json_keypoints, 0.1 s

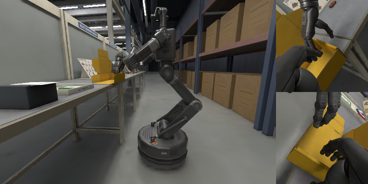R 479 -99 891, 0 0 -100, 5 100 0, 69, tips 15 7 124, 21 89 125, 4 93 125, -13 87 122, -28 88 109. L 367 -6 933, 12 -7 -99, -85 51 -14, 96, tips 15 13 122, 21 -107 123, 3 -105 125, -13 -108 121, -28 -106 101. Base. Camera 102 1261 938, 12 -98 -18, -99 -11 -2
{"right": {"points": [479.0, -98.6, 1011.5, 476.8, -143.2, 891.6, 481.1, -54.8, 891.3], "thumb": [15.4, 7.4, 123.9], "index": [21.2, 88.6, 125.2], "middle": [4.2, 93.2, 125.4], "ring": [-12.8, 87.2, 121.8], "little": [-27.6, 88.4, 108.8]}, "left": {"points": [352.1, 2.6, 1052.0, 317.5, 23.8, 925.0, 416.1, -35.1, 941.4], "thumb": [15.4, 13.2, 122.3], "index": [21.0, -106.9, 123.5], "middle": [3.4, -105.4, 125.2], "ring": [-12.6, -107.8, 120.6], "little": [-28.0, -105.8, 101.3]}, "base": [0.0, 0.0, 0.000]}

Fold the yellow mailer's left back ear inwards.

{"right": {"points": [480.2, -96.6, 1043.3, 477.8, -139.1, 923.4, 482.2, -55.0, 923.1], "thumb": [15.5, 7.5, 123.9], "index": [21.2, 86.5, 125.1], "middle": [4.2, 86.2, 125.4], "ring": [-12.7, 87.0, 122.1], "little": [-27.6, 88.6, 108.7]}, "left": {"points": [358.6, 56.1, 1060.1, 323.6, 78.7, 933.5, 421.7, 18.7, 948.8], "thumb": [15.4, 13.9, 122.4], "index": [21.1, -107.3, 123.5], "middle": [4.3, -107.4, 124.4], "ring": [-12.6, -107.6, 120.6], "little": [-28.0, -105.8, 101.4]}, "base": [-0.1, 0.0, 0.000]}
